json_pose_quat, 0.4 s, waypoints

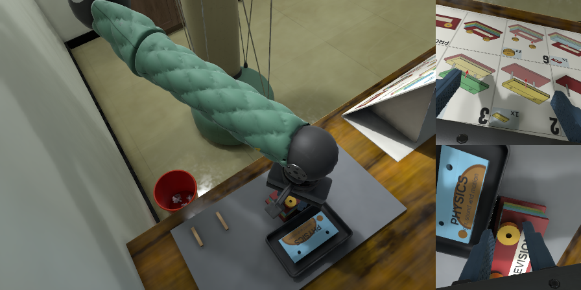R 885 -343 68, 0 0 -100, -85 -53 0, 35. L 806 193 246, 0 0 -100, 0 100 0, 110. Base. Camera 1020 -542 654, -51 20 -84, 50 86 -10
{"right": {"position": [0.885, -0.343, 0.068], "rotation": [0.001, 0.875, -0.484, 0.001], "gripper": 0.035}, "left": {"position": [0.806, 0.193, 0.246], "rotation": [0.001, 0.000, -1.000, -0.001], "gripper": 0.110}, "base": [0.000, 0.000, 0.000]}

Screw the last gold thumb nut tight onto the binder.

{"right": {"position": [0.885, -0.344, 0.069], "rotation": [-0.002, 0.988, -0.153, 0.000], "gripper": 0.016}, "left": {"position": [0.806, 0.194, 0.246], "rotation": [0.001, 0.000, -1.000, 0.000]}}
